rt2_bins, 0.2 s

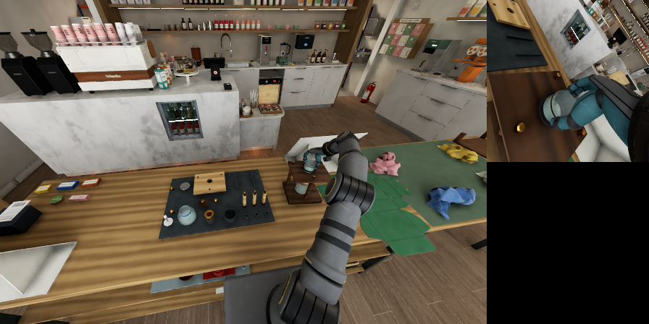R 572 -280 1027, -2 -1 -100, 92 39 -2, 48, tips 14 8 104, 20 70 105, 5 69 105. Base. Head -9 41. Camera 23 145 1571, 74 -11 -66, -15 -99 0

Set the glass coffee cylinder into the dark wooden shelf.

0 128 128 124 128 128 128 150 128 128 128 128 128 128 128 128 128 128 128 128 128 128
